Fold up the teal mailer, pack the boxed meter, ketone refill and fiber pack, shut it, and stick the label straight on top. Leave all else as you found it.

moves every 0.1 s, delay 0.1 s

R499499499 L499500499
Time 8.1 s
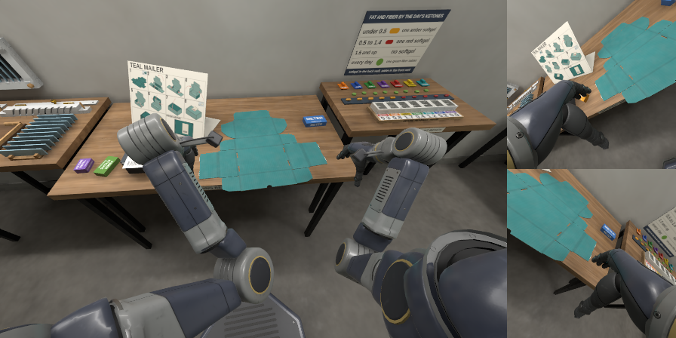C550 R581625354500600500483500599096t515488623i521606624m504606625r487607622l472604602e567630283 L459607340500600500516500401096t515512623i521394624m504394625r487393622l472396602e497607272 E491550

B503497500
B511490500
B521480499
B530471499
B537465498
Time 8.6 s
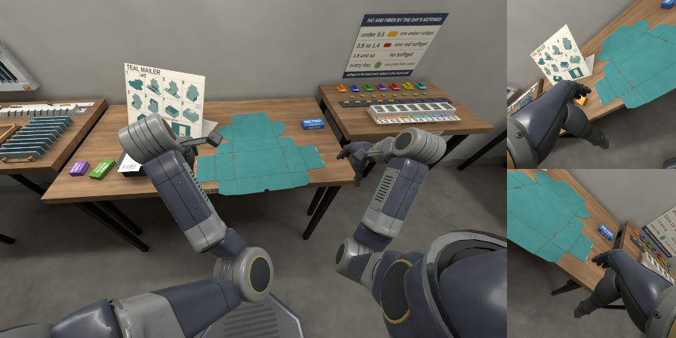C550 R582624355500600500483500599096t515488623i521606624m504606625r487607622l472604602e568630285 L459607341500600500516500401096t515512623i521394624m504394625r487393622l472396602e499607274 E491550

B541461498
L501499499 B543459498
B541461499
B537465499
B530472499
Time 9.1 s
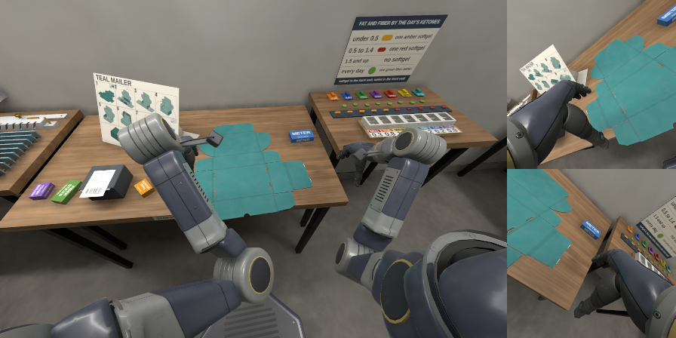C550 R581625354500600500483500599096t515488623i521606624m504606625r487607622l472604602e565630280 L458607340500600499516500401096t515512623i521394624m504394625r487393622l472396602e495607269 E491550

B521480499
B511489499
hold
hold
hold
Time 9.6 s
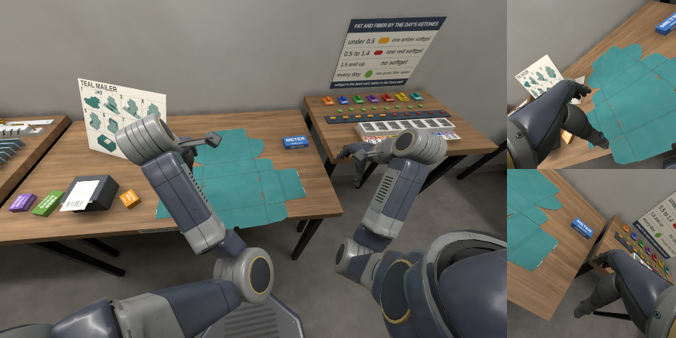C550 R581625353500600500483500599096t515488623i521606624m504606625r487607622l472604602e566630282 L458607339500600500516500401096t515512623i521394624m504394625r487393622l472396602e497607271 E491550

hold
hold
hold
hold
hold
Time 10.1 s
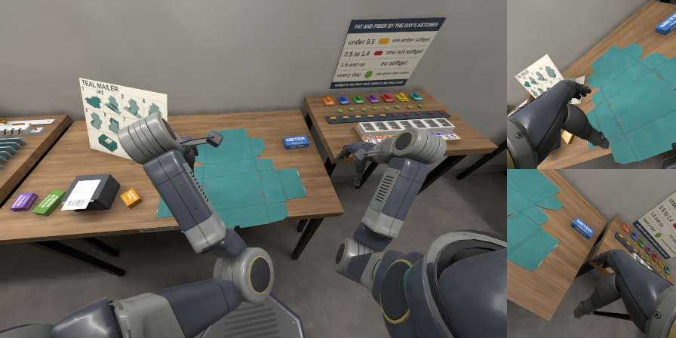C550 R581625354500600500483500599096t515488623i521606624m504606625r487607622l472604602e567630282 L459607340500600500516500401096t515512623i521394624m504394625r487393622l472396602e497607272 E491550

hold
hold
Lm500501500
Li498500500m500515500r500508501l500501501
Li496500500m500547485r500538496l502520507
Li495500500m501555465r502563471l505552498
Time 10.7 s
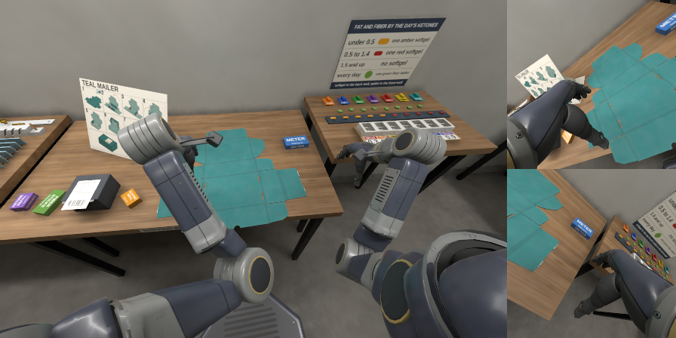C550 R581625354500600500483500599096t515488623i521606624m504606625r487607622l472604602e567630283 L459607340500600500516500401096t515512623i520394624m504404625r487398622l472397603e497607272 E491550

Lm502542453r502554450l507562471
Li498500500m502518464r502527451l505541452
Lr501505473l502514464
Ll500499485
Lr500499497l501500497
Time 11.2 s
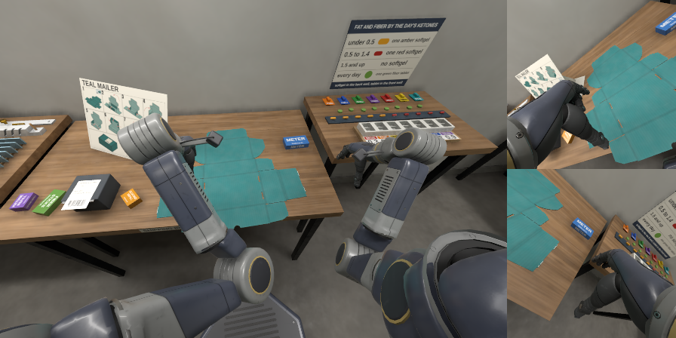C550 R581625354500600500483500599096t515488623i521606624m504606625r487607622l472604602e567630283 L459607340500600500516500401072t515512623i516395624m506457575r490460568l478462564e497607272 E491550

Rm500499500 Ll501500498
Ri498500500m500485500r500492501l500499501
Ri496500500m500453485r500462496l502480507 Ll500500498
Ri495500500m501445465r502437471l505448498 Ll500500498
Rm502458453r502447450l507438471
Ri498500500m502482464r502474451l505459452
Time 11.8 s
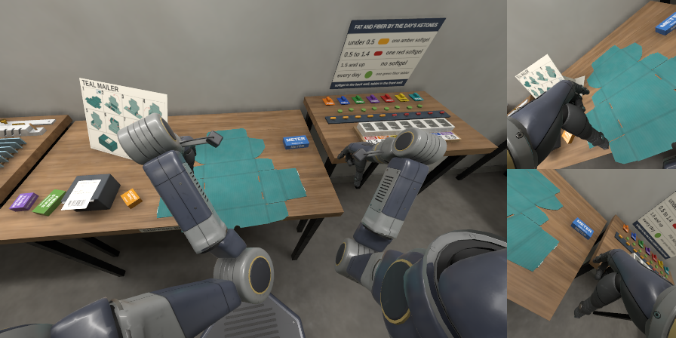C550 R581625354500600500483500599076t515488623i517605624m505553601r488553606l475566607e567630283 L459607340500600500516500401072t515512623i515394624m506457575r490460566l479461561e497607272 E491550

Rr501495473l502486462
Rl500500482
hold
Rr500500498l501500498
Rl501501499 L500499501501500500500
L502499504502501500500e496504501
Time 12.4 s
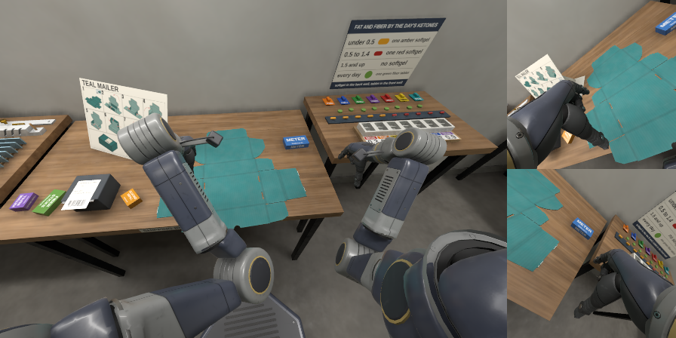C550 R581625354500600500483500599072t515488623i516605624m506543575r490540567l479539560e567630283 L459607340500600500516500401072t515512623i515394624m506457575r490460566l479461560e497607272 E491550

L505499507503502500500e492507502
L506498510504502500500e490509502
L507498513505502499500e487510503
L507498515506503499500e483512503
L508499517506504499500e479514504
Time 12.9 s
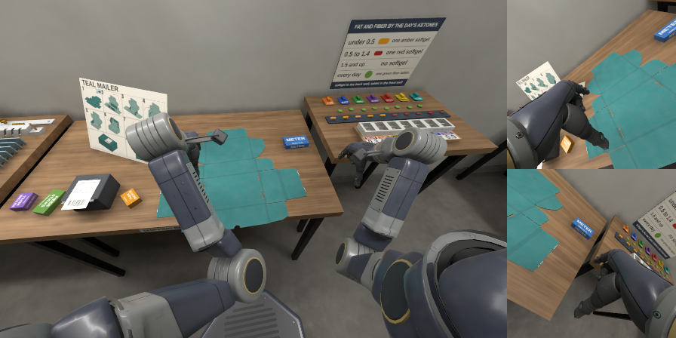C550 R581625354500600500483500599072t515488623i516605624m506543575r490540566l479539560e567630283 L461606345500600505514505401072t515512623i515394624m506457575r490460566l479461560e493610273 E491550

L509501518506505498500e476515504
L511504517506505497500e473517503
L513509515505506496500e471518501
L516515512503507494500e468518498
L519522508500508492500e466518495
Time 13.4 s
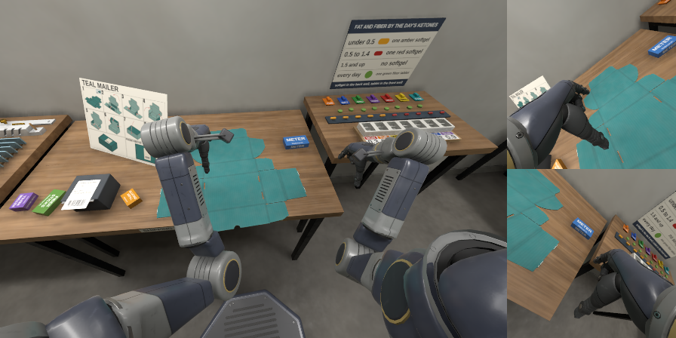C550 R581625354500600500483500599072t515488623i516605624m506543575r490540566l479539560e567630283 L467607355504599515506515401072t515512623i515394624m506457575r490460566l479461560e480619274 E491550

L518528504498508491500e465518492
L513529500498507490500e465516491
L504524499498506489500e466513490
L495517499500505489500e468510491
L490513498501504489500e470509490
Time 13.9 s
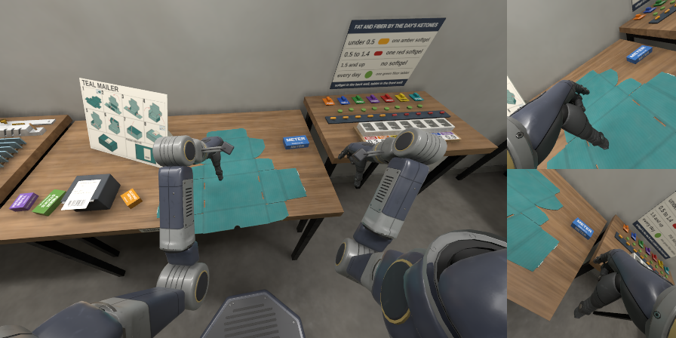C550 R581625354500600500483500599072t515488623i516605624m506543575r490540566l479539560e567630283 L476621358521597511494513401072t515512623i515394624m506457575r490460566l479461560e461628270 E491550

L490512495500503488500e472508488
L490510493500502487500e474507486
L488506493502503491500e476505488
L483499494504505499500e477502493
L479494494506507505500e476500496
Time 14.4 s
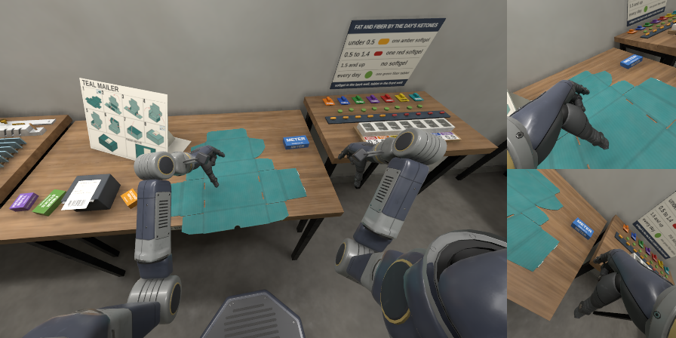C550 R581625354500600500483500599072t515488623i516605624m506543575r490540566l479539560e567630283 L472628356543590510490515402072t515512623i515394624m506457575r490460566l479461560e446632263 E491550

L478493492507508508500e476499496
L478495491507508509500e476499494
L478498489506507509500e477498493
L479501487504507509500e478498491
L481503486503508509500e478497490
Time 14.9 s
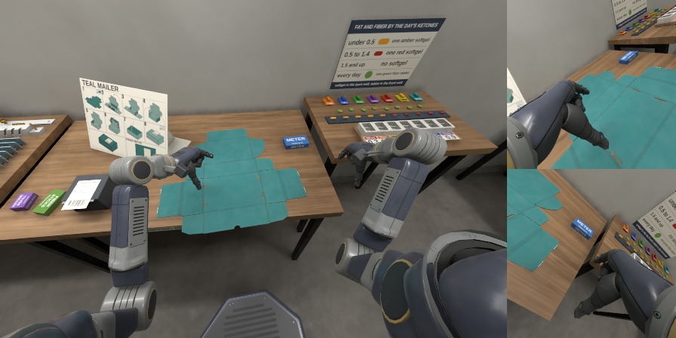C550 R581625354500600500483500599072t515488623i516605624m506543575r490540566l479539560e567630283 L460626352532594516474524407072t515512623i515394624m506457575r490460566l479461560e433632259 E491550

L482504485503508508500e479497488
L484505484502508507500e482498486
L486507483502507507500e483498486
L487507482501507507500e484498485
L488508482500507505500e486498485
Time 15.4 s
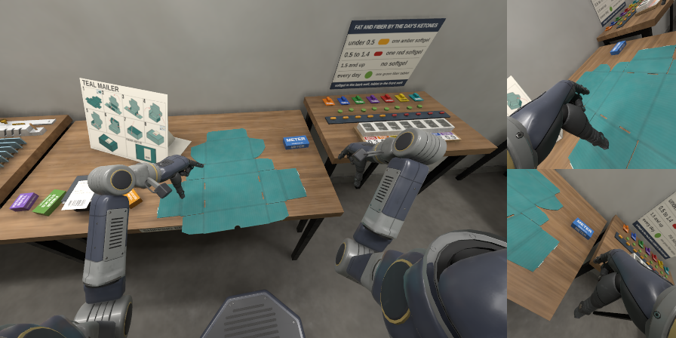C550 R581625354500600500483500599072t515488623i516605624m506543575r490540566l479539560e567630283 L451629344520597517457524413072t515512623i515394624m506457575r490460566l479461560e423631252 E491550

L490508482500507504500e488497484
L492508482500506504500e489498484
L493508483500505504500e491498486
L494507484499505503500e492498487
L496506485499505502500e493497488
